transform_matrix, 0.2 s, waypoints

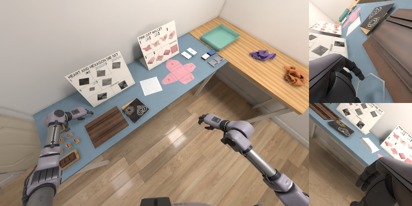R 350 -340 137, 0 0 -100, 77 64 0, 30, tips 15 24 125, 22 69 125, 5 70 125, -13 70 122, -33 70 109. L 487 511 49, 15 9 -98, -62 79 -2, 35, tips 15 -12 124, 23 -80 126, 5 -44 67, -12 -41 60, -27 -38 54. Base. Head -3 66. Camera 220 -3 831, 41 -2 -91, -5 -100 0
right matrix: -0.643 0.766 0.000 0.350 0.766 0.643 0.000 -0.340 0.000 0.000 -1.000 0.137; gripper: 0.030; thumb: 0.015 0.024 0.125; index: 0.022 0.069 0.125; middle: 0.005 0.070 0.125; ring: -0.013 0.070 0.122; little: -0.033 0.070 0.109
left matrix: -0.772 -0.618 0.149 0.487 -0.612 0.786 0.091 0.511 -0.173 -0.021 -0.985 0.049; gripper: 0.035; thumb: 0.015 -0.012 0.124; index: 0.023 -0.080 0.126; middle: 0.005 -0.044 0.067; ring: -0.012 -0.041 0.060; little: -0.027 -0.038 0.054
base: 0.000 0.000 0.000
head: -0.052 1.150

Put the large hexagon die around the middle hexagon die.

right matrix: -0.643 0.766 0.000 0.350 0.766 0.643 0.000 -0.341 0.000 0.000 -1.000 0.137; index: 0.023 0.070 0.126; little: -0.033 0.071 0.110
left matrix: -0.845 -0.510 0.159 0.493 -0.507 0.860 0.062 0.468 -0.168 -0.028 -0.985 0.049; gripper: 0.021; thumb: 0.016 -0.016 0.124; index: 0.024 -0.074 0.125; ring: -0.011 -0.041 0.060; little: -0.027 -0.039 0.054
head: -0.054 1.150
